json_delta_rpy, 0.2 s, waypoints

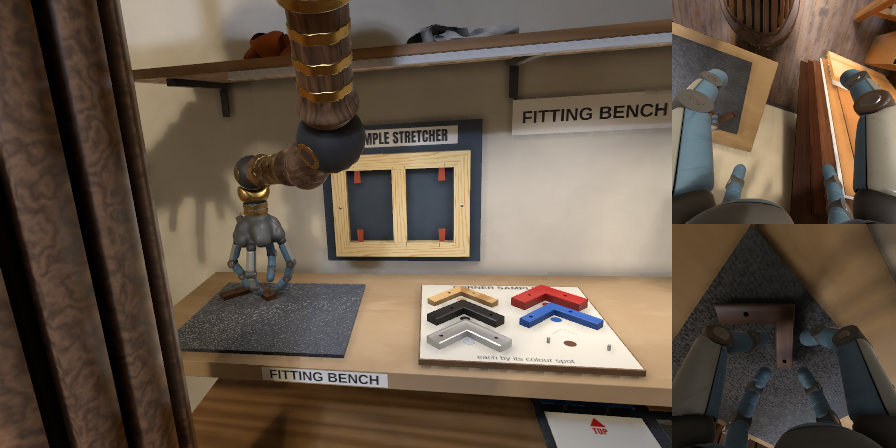R 632 129 47, 0 0 -100, 13 -99 0, 67, tips 0 -43 179, 44 0 179, 0 44 179, -43 0 179. L 384 386 343, 0 0 -100, -95 32 0, 195, tips 0 110 179, 110 0 179, 0 -110 179, -110 0 179. Base. Camera -313 -398 465, 92 31 -25, 31 -95 -7

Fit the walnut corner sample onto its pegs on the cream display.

{"right": {"position": {"x": 0.8, "y": -2.0, "z": 0.0}, "thumb": {"thumb_x": 0.0, "thumb_y": -0.6, "thumb_z": 0.0}, "index": {"index_x": 0.0, "index_y": -0.2, "index_z": -0.1}, "middle": {"middle_x": 0.7, "middle_y": -0.4, "middle_z": 0.2}, "ring": {"ring_x": -0.3, "ring_y": 0.1, "ring_z": 0.1}}, "left": {"position": {"x": 0.0, "y": -0.2, "z": 0.1}}, "base": {"forward": -0.1, "left": 0.0, "turn_left": 0.0}}
